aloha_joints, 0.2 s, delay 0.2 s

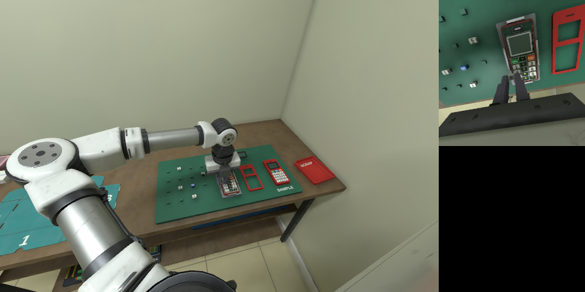R joints -33 105 91 123 78 81 101, 591 -193 67, 0 0 -100, -18 -98 0, 14. Torso joints 568. Base. Camera 247 -34 568, 69 -30 -66, -40 -92 0
[-0.583, 1.829, 1.593, 2.152, 1.361, 1.414, 1.770, 0.13, 0.568, 0.000, 0.000, 0.000]

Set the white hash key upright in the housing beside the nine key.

[-0.457, 1.823, 1.623, 2.177, 1.384, 1.385, 1.625, 0.11, 0.568, 0.000, 0.000, 0.000]
